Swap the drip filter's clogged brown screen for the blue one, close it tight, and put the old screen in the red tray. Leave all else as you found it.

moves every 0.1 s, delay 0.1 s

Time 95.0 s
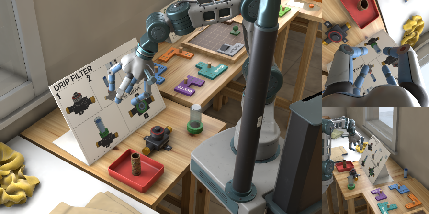C537 R468716560458591498422465552063t500459658i540500657m500541657r459500657e566642567

R492485524482547501500
R492485524482547502500
R492485524482547502500
R492485524482547502500
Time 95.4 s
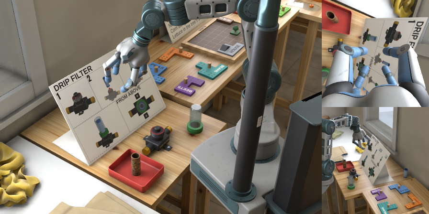C537 R465710570457590503469483594063t500459658i540500657m500541657r459500657e564642568

R492485524482546503500
R492485524482546505500
R492485524482547505500
R493485524482546505500
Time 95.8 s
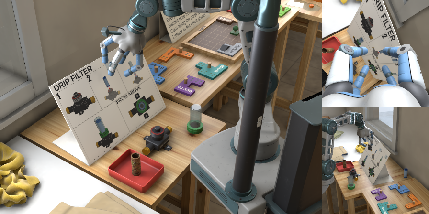C537 R461703582457590508546514588063t500459658i540500657m500541657r459500657e560643570

R493485524482545506500e492505504
R494487521484540506500e492505504
R495489517487532505500e492504504
R495493511492522504500
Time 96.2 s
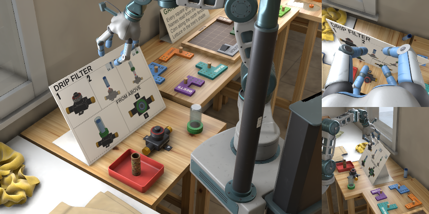C537 R458697590457589512583534544063t500459658i540500657m500541657r459500657e557644571

R497496507495514502500
R499498504498507501500
hold
hold
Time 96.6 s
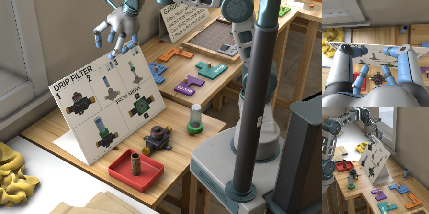C537 R457695594457589514590540519063t500459658i540500657m500541657r459500657e555645572

hold
R499500502502495500500
R498500504505490499500
R496499509509482497500
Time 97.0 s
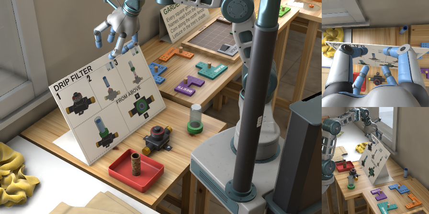C537 R457695595456589514589539525063t500459658i540500657m500541657r459500657e555645572

R493499512513473496500
R491499517517465495500
R490499520521459495500
R490499522523457495500
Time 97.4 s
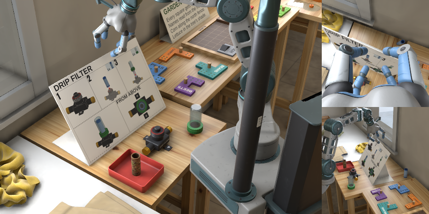C537 R454695601456589514570524567063t500459658i540500657m500541657r459500657e551646575

R490499522523456494500
R490499522523456494500
R489499522524456494500
R489498522524456494500
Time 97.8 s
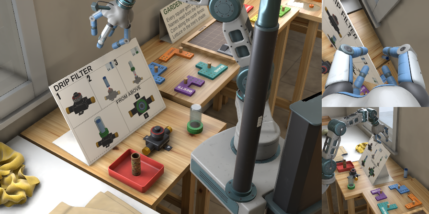C537 R449694610453587515513490599063t500459658i540500657m500541657r459500657e547648579

R489498521524456494500e488510512
R489500522525456494500e488511513
R490500522525457494500
R490500521525457494500
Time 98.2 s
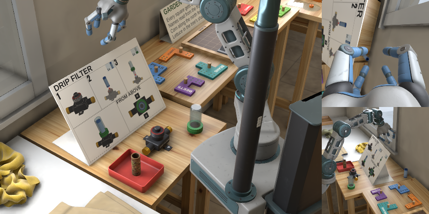C537 R444694620451586515449458575063t500459658i540500657m500541657r459500657e541652584

R490502521525457494500
R491506522525457494500
R491510522525457494500
R492515521525457494500e491516516
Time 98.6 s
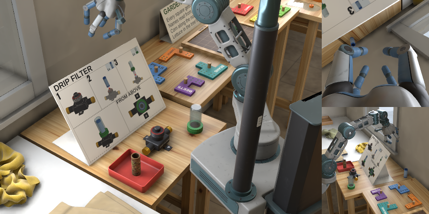C537 R440695628450585515417447519063t500459658i540500657m500541657r459500657e537655589

R493519521524457495500e493518518
R495524522524458495500e494519518
R496529522524458496500e496521519
R498535522523458497500
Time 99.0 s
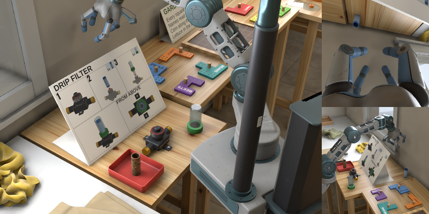C537 R437703637448584513424461448063t500459658i540500657m500541657r459500657e533662596

R501539524521459498500
R505543525517463498500
R508546524514468499500
R511547522510474501500
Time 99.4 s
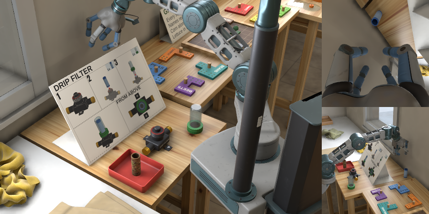C537 R437720647445583506470487406063t500459658i540500657m500541657r459500657e532673606

R513545521506480502500
R512539518504484502500
R510532513503487501500
R507522508502491501500
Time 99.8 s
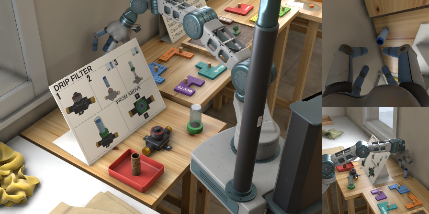C537 R442739656443582497503498400063t500459658i540500657m500541657r459500657e533685616

R504513505501495501500
R502506503
hold
R500500500
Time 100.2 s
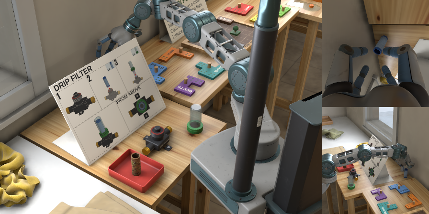C537 R444746658443582493512500401063t500459658i540500657m500541657r459500657e533689619

hold
R501501500
R500504501
R498508501
R495516501
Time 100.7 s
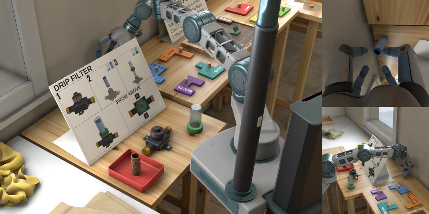C537 R444747658443582493512500401063t500459658i540500657m500541657r459500657e532690619

R494521501
R494521500
R495518499e497514500
R496514499
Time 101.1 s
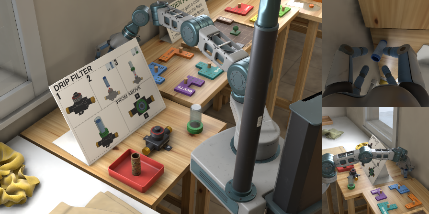C537 R442755658443582493512500401063t500459658i540500657m500541657r459500657e531694620

R497510500
R498505500
hold
hold
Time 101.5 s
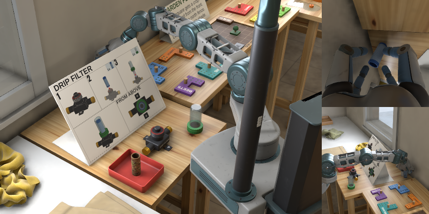C537 R440759658443582493512500401063t500459658i540500657m500541657r459500657e530697620

Rt500511500m500491501
Rt500514501m500493502
Rt500515500m500493502
Rt500512499m500492501
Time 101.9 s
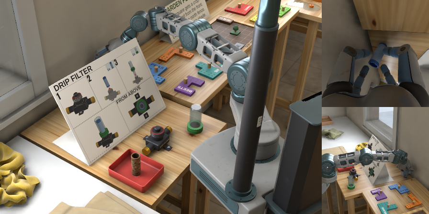C537 R440759658443582493512500401043t500472658i540500657m500534659r459500657e530697620

Rm500490499
Rm500489498
Rm500491498
Rm500493499
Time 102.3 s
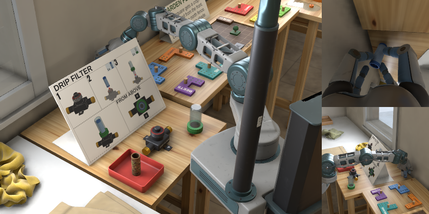C537 R440759658443582493512500401026t500479658i540500657m500524658r459500657e530697620

Rt500502500m500490498
Rt500503500m500488497
Rt500505499m500486495
Rt500508497m500487494
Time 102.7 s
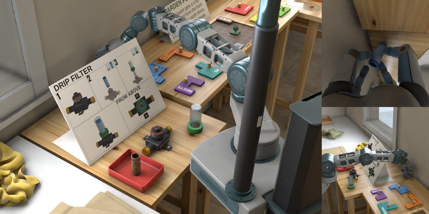C537 R440759658443582493512500401024t500477659i540500657m500520659r459500657e530697620

Rt500511495m500489494
R501495500t500513493m500492495
R503488500
R504477499
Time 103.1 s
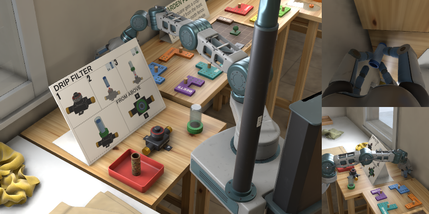C537 R441757658443582493512500401023t500481657i540500657m500524659r459500657e530696620

R504466496
R503457489500501500500
R500451483
R498449479500501499500
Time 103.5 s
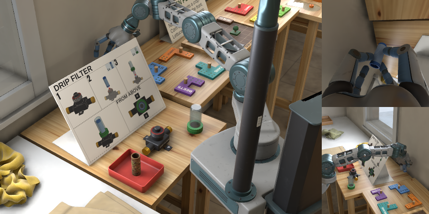C537 R442742655443582494510500401023t500482656i540500657m500524659r459500657e532689618

R497450478500502499500
R496450477
R497449477500501500500
R497450478500502500500
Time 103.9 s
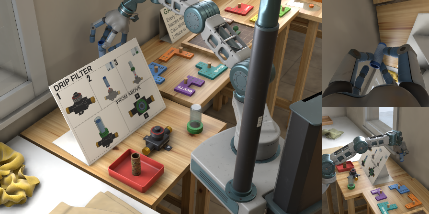C537 R441717645443582496508501400023t500482656i540500657m500524659r459500657e533673610

R499451477
R503452475
R506455472
R512459467
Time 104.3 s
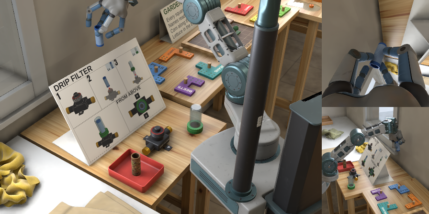C537 R442696634442582497506501400023t500482656i540500657m500524659r459500657e532661603

R519466463499497499500
R526474460499495499500
R529481458500494499500e535482480
R535486458500493500500
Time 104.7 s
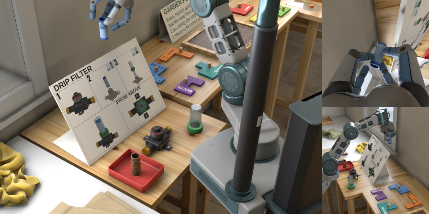C537 R451684617443582494511501401023t500482656i540500657m500524659r459500657e542651594

R537489459499493500500
R535492458499493499500
R535493457499493499500
R536496457499493500500
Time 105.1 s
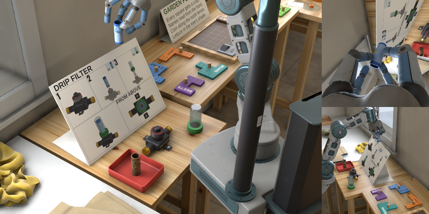C537 R467679600444582489521501402023t500482656i540500657m500524659r459500657e560645584

R535502458499494500500
R533513460499495500500
R531524462
R526534468
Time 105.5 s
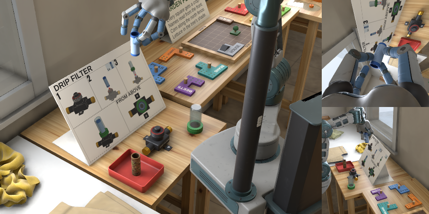C537 R481684582444582485527500404023t500482656i540500657m500524659r459500657e581641571

R522542473500501500500
R517547478500502500500
R516549481501503499500
R515550482501504499500
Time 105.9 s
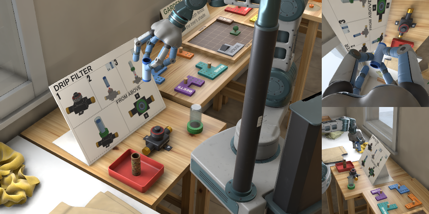C537 R490703572444582486524500403023t500482656i540500657m500525659r459500657e594640564

R514550482500504500500
R514549483500503500500
R513548484500503500500
R509544488
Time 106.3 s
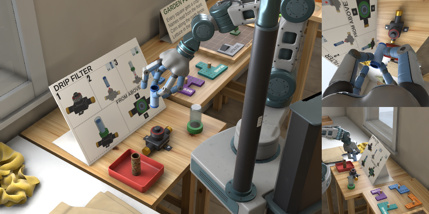C537 R496725565444582489520500402023t500482656i540500657m500525659r459500657e596640564

R505538492500501500500e485501499
R502527496
R501516498
R500507500
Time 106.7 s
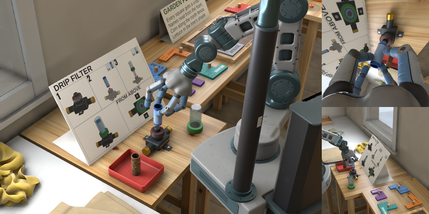C537 R497737562443582490519501402023t500482656i540500657m500525659r459500657e591641564

hold
hold
hold
hold
hold
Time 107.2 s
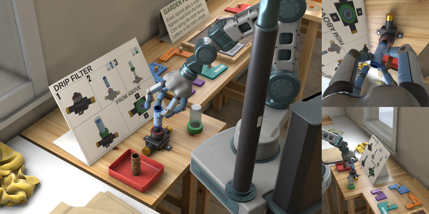C537 R497738563444582490519500402023t500482656i540500657m500524659r459500657e590641564

R499503499
R499507499
R499509499
R499509500
R499509501
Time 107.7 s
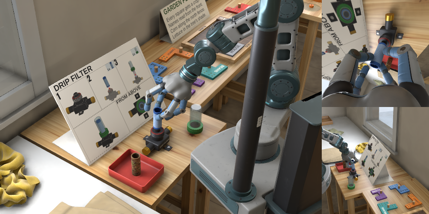C537 R497741562443582490519500402023t500482656i540500657m500524659r459500657e587641565

R499508502
R499507502
R500507502e495502498
hold
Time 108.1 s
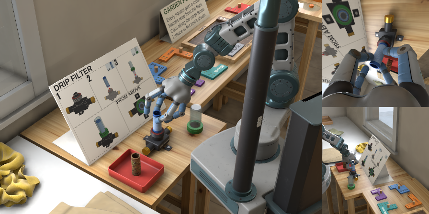C537 R496744563443582489519500402023t500482656i540500657m500524659r459500657e585641565

hold
hold
Rt500498501m500496499
R500502499t500499501m500499500
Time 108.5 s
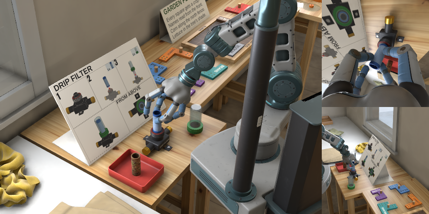C537 R496745563443582490519500402023t500482656i540500657m500524659r459500657e585642564

Rt500499500i501500500m500501500r499500500
Rt500499499i504500500m500503500r496500500
Rt500496499i506500500m500505499r494500500
Rt500477500i516500500m500523498r484500500
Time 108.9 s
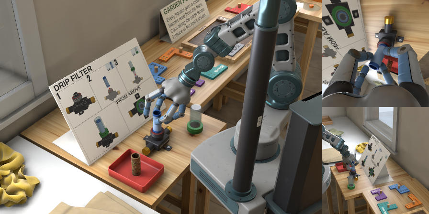C537 R496745563444582490519500402028t500479656i542500657m500527659r457500657e584642564

Rt500476501i512500500m500520499r488500500
Ri505500500m500514499r495500500
Ri497500500m500504500r504500500
Ri493500500r508500500
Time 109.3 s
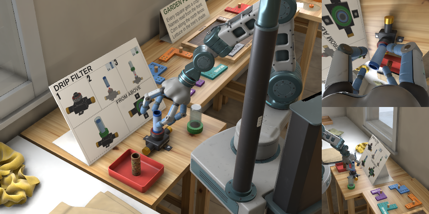C537 R496745563444582490519500402071t500456657i554500657m500546658r446500658e584642564

Ri493500500r507500500
Ri495500500m500499500
hold
hold
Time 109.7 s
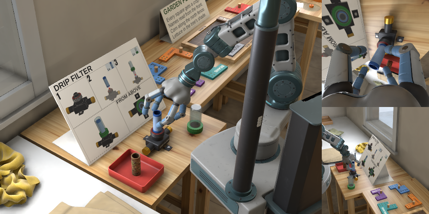C537 R496745563444582490519500402072t500455657i546500658m500546658r454500658e584642564

R500499500
R500495500
R500489500
R500478500
R501470500
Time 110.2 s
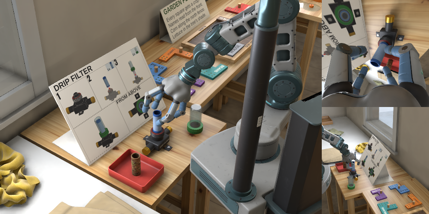C537 R496740563444582490519500402072t500455657i546500658m500546658r454500658e588641564

R504469502501500498500
R508474505502499495500
R514484509503497492500
R521495513504495489500
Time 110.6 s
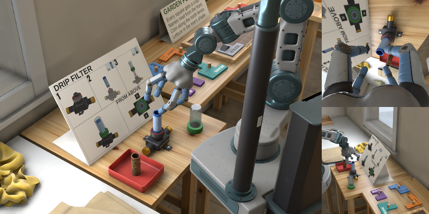C537 R500729565449586491521502402072t500455657i546500658m500546658r454500658e597640562

R529503518505494485500
R534507521506493482500
R537509522506493480500
R538510522506493480500
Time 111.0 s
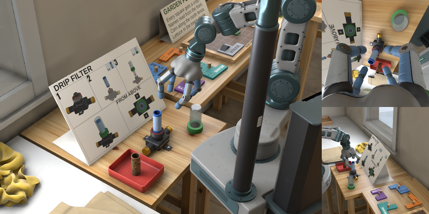C537 R515731574472596495531504405072t500455657i546500658m500546658r454500658e597640562

R535509521505493481500
R531509518504493483500
R524513514503495487500
R517518510502496490500
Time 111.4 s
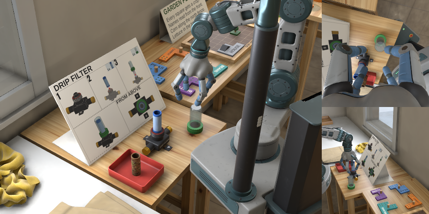C537 R528736582495600499540501408072t500455657i546500658m500546658r454500658e595640564

R509517506
R503513502
R501507500501500499500
hold
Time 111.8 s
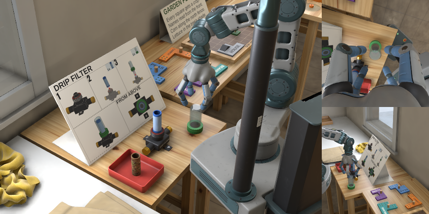C537 R531741583500600500542500409072t500455657i546500658m500546658r454500658e591640565

hold
hold
R500504500
R500510500
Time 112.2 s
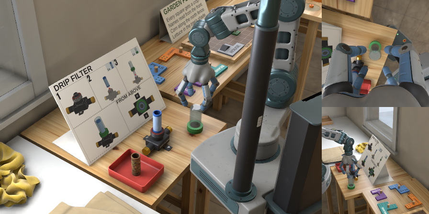C537 R531742583500600500542500409072t500455657i546500658m500546658r454500658e590640565

R500518500
R500526499
R499534499
R499539499e474508506
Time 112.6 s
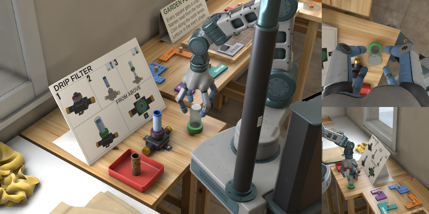C537 R531751583500600500542500409072t500455657i546500658m500546658r454500658e586641566

R499537499
R500531499
R500524500
R501519500
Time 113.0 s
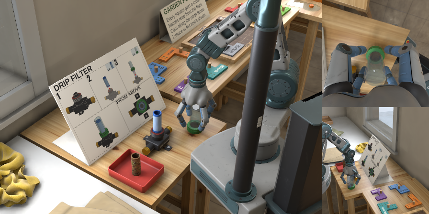C537 R530767583501600500542500409072t500455657i546500658m500545658r454500658e573645570

R500514500
R500510500
R500505500
hold
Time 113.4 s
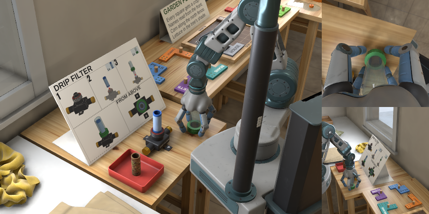C537 R530772583500600500542500409072t500455657i546500658m500545658r454500658e569646571

hold
Rt500511501i488500500m500488500r512500500
hold
Rt500504500i496500500m500497499r504500500
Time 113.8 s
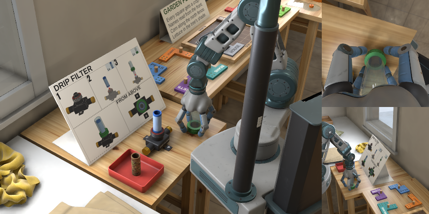C537 R531772583500600500542500409056t500463658i538500658m500538658r462500658e569646571

Rt500508497i487500496m500486495r513500496
Rt500516493i475500490m500474489r524500490
Rt500524489i464500482m500462482r536500482
Rt500528487i458500477m500457476r541500477
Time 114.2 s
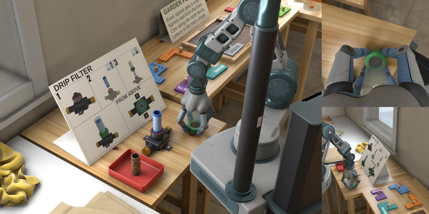C537 R531772583500600500542500409051t500465656i536500657m500536657r465500657e569646571

Ri458500477m500457476r542500477
R500499500
Ri458500476m500457475
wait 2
R500497500
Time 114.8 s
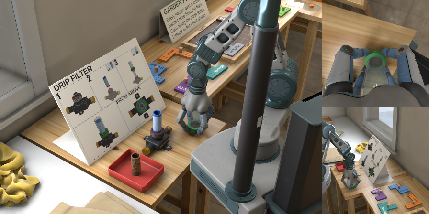C537 R531772583500600500542500409051t500465656i535500657m500535657r465500657e569646571

R500493500
R500485500
R500475500
R500465500
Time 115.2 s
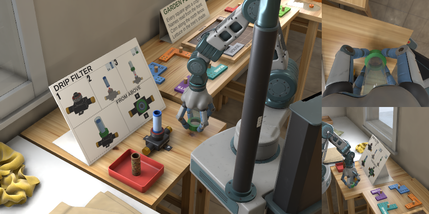C537 R531767583500600500542500409051t500465656i535500657m500535657r465500657e572645570

R500456500
R499451500
R497449500500499500500
R493452497499496499500
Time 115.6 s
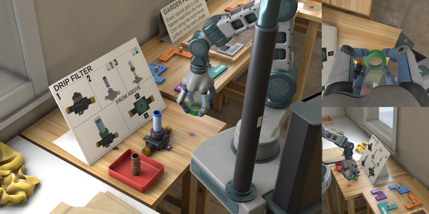C537 R530745582499600501543501410051t500465656i535500657m500535657r465500657e589641565

R486458492499491499500
R476468487500485499500
R467477482500480499500
R460487477500475499500
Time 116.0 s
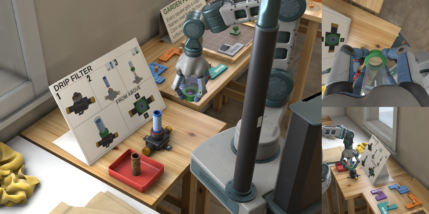C537 R521730577500600500560501420051t500465656i535500657m500535657r465500657e588640566

R456494475500473500500
R457498475500473500500
R461500477499475500500
R468503482499479500500
